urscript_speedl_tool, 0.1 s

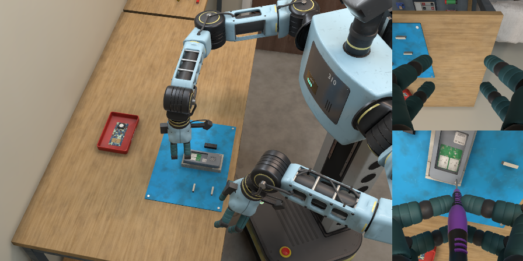R -46 1055 752, -1 100 -2, 8 -2 -100, 3, tips 18 -10 107, 19 9 107, -19 5 109, -19 -5 109. L 78 957 497, -34 94 7, -19 0 -98, 58, tips 19 37 131, 19 -36 131, -19 -37 131, -19 36 131. Base. Camera 1135, 0 79 62, 100 0 0

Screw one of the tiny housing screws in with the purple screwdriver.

speedl(in_tool([0.009, 0.004, -0.002, 0.01, 0.00, -0.26]), a=5) # right
rq_move(255) # right
set_thumb([0.000, 0.000, 0.000]) # right
set_index([0.000, 0.000, 0.000]) # right
set_middle([0.000, 0.000, 0.000]) # right
set_ring([0.000, 0.000, 0.000]) # right
speedl(in_tool([0.000, 0.000, 0.000, 0.00, 0.00, 0.00]), a=5) # left
rq_move(123) # left
set_thumb([0.000, 0.000, 0.000]) # left
set_index([0.000, 0.000, 0.000]) # left
set_middle([0.000, 0.000, 0.000]) # left
set_ring([0.000, 0.000, 0.000]) # left
set_base([0.000, 0.000, 0.00])
